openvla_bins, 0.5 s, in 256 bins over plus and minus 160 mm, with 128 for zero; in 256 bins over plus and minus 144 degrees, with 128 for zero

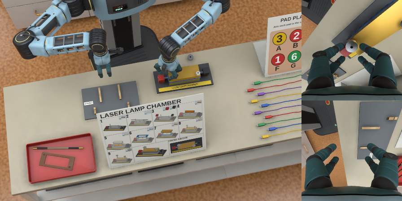R -200 -149 1894, 1 39 92, 16 91 -38, 70, tips 19 -43 131, 19 43 131, -19 43 131, -19 -43 131. L 75 -126 1931, 1 39 92, 87 46 -20, 34, tips 18 25 131, 19 -25 131, -19 -25 131, -19 24 131. Base. Camera 2625, -1 -39 -92

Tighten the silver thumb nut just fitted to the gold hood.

128 128 128 128 128 128 160 128 128 128 128 128 128 128 128 128 128 128 128 139 127 128 128 113 91 78 128 128 128 128 128 128 128 128 128 128 128 128 128 128 128
